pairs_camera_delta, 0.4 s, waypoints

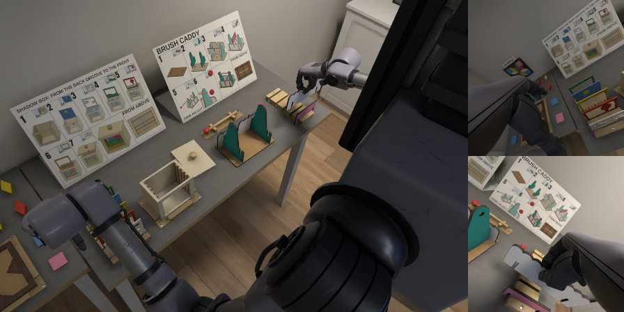R 259 -247 1289, -9 57 82, -67 -64 37, 0, tips 15 39 124, 21 54 125, 5 54 125, -11 40 58, -27 38 53. L -381 168 780, -5 61 79, 78 52 -36, 96, tips 15 12 123, 26 -105 124, 5 -106 125, -16 -106 122, -40 -102 103. Base. Camera 1828, 5 -61 -79

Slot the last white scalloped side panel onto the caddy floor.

R: position x=-51 y=+28 z=-68 rotation rx=-0.5 ry=+0.2 rz=+0.5 thumb thumb_x=+4 thumb_y=+26 thumb_z=-12 index index_x=-1 index_y=-14 index_z=-6 middle middle_x=+0 middle_y=-15 middle_z=-8 ring ring_x=+0 ring_y=+2 ring_z=-3 little little_x=+0 little_y=+1 little_z=-1 | L: position x=+0 y=+0 z=+0 rotation rx=-0.1 ry=-0.1 rz=+0.0 | base forward=+0 left=+0 turn_left=+0.0
